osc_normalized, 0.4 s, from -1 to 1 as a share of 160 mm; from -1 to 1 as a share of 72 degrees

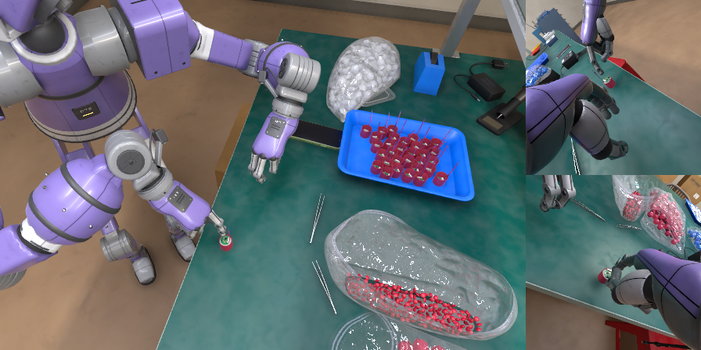R 405 96 819, -12 -8 -99, 81 57 -14, 0, tips 33 78 95, 29 110 121, 5 40 64, -10 38 59. L 359 303 834, 0 0 -100, -50 87 0, 44, tips 15 -17 124, 24 -76 125, 7 -76 125, -10 -40 66. Camera 777 36 1453, -51 32 -80, 52 85 1

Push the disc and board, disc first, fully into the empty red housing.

[0.008, 0.007, -0.022, 0.000, 0.000, 0.000, 1.00, 0.000, 0.000, 0.000, 0.000, 0.000, 0.000, 0.000, 0.000, 0.000, 0.000, 0.000, 0.000, 0.000, 0.001, 0.000, 0.000, 0.000, 0.000, 0.09, 0.000, 0.000, 0.000, 0.000, 0.000, 0.000, 0.000, 0.000, 0.000, 0.000, 0.000, 0.000]
